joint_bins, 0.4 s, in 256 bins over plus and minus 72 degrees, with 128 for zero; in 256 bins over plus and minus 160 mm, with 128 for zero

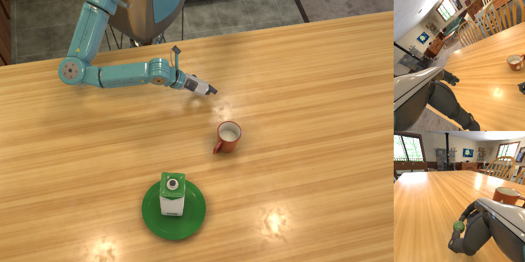R joints 11 59 -8 122 67 -53 46, 460 -245 46, 2 61 -79, 100 -4 0, 13, tips 17 27 107, 18 65 108, 6 45 65. L joints 122 -10 -58 66 63 -115 67, 467 -77 397, 0 0 -100, -100 0 0, 96, tips 15 12 123, 21 -106 124, 4 -106 125. Torso joints 306. Camera 819 -988 1246, -21 42 -88, 84 53 5

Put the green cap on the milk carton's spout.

113 142 156 123 140 127 134 23 128 128 128 128 128 128 128 128 128 128 128 128 128 128 128 128 255 128 128 128 128 128 128 128 128 128 128
